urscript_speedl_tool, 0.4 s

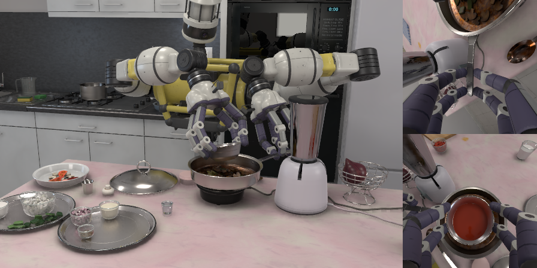R 80 420 1370, 33 79 -51, -84 0 -54, 104, tips 30 -63 234, 29 66 235, -29 61 234, -29 -59 234. L 306 462 1462, 33 79 -51, -29 60 74, 14, tips 29 20 234, 29 -20 234, -29 -19 234, -29 21 234. Camera 600, 0 27 96, 100 -1 0

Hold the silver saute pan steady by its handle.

speedl(in_tool([-0.017, -0.003, 0.011, 0.00, 0.20, -0.01]), a=5) # right
rq_move(143) # right
set_thumb([0.000, 0.000, 0.000]) # right
set_index([0.000, 0.000, 0.000]) # right
set_middle([0.000, 0.000, 0.000]) # right
set_ring([0.000, 0.000, 0.000]) # right
speedl(in_tool([0.000, 0.000, 0.000, 0.00, 0.00, 0.00]), a=5) # left
rq_move(255) # left
set_thumb([0.000, 0.000, 0.000]) # left
set_index([0.000, 0.000, 0.000]) # left
set_middle([0.000, 0.000, 0.000]) # left
set_ring([0.000, 0.000, 0.000]) # left
